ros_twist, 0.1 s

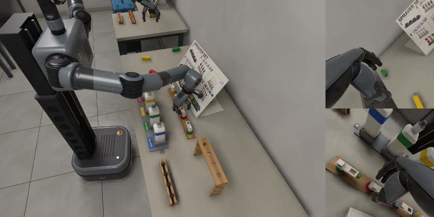R 629 -150 842, 31 5 -95, -94 -16 -31, 35, tips 17 21 124, 26 72 125, 6 73 125, -13 41 66. L 473 472 1082, 0 0 -100, -100 0 0, 68, tips 17 -4 124, 27 -89 125, 6 -89 125, -13 -41 66. Base. Camera 450 -871 1720, 5 64 -76, 100 -8 0

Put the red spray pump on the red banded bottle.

right_twist: {linear: {x: 0.006, y: 0.005, z: -0.086}, angular: {x: 0.00, y: 0.00, z: 0.00}}
right_gripper: {position: 0.028}
right_thumb: {thumb_x: 0.000, thumb_y: 0.021, thumb_z: 0.000}
right_index: {index_x: -0.003, index_y: -0.033, index_z: 0.000}
right_middle: {middle_x: 0.000, middle_y: -0.034, middle_z: 0.000}
right_ring: {ring_x: 0.000, ring_y: 0.000, ring_z: 0.000}
left_twist: {linear: {x: 0.000, y: 0.000, z: 0.000}, angular: {x: 0.00, y: 0.00, z: 0.00}}
left_gripper: {position: 0.068}
left_thumb: {thumb_x: 0.000, thumb_y: 0.000, thumb_z: 0.000}
left_index: {index_x: 0.000, index_y: 0.000, index_z: 0.000}
left_middle: {middle_x: 0.000, middle_y: 0.000, middle_z: 0.000}
left_ring: {ring_x: 0.000, ring_y: 0.000, ring_z: 0.000}
cmd_vel: {linear: {x: 0.000, y: 0.000}, angular: {z: 0.00}}
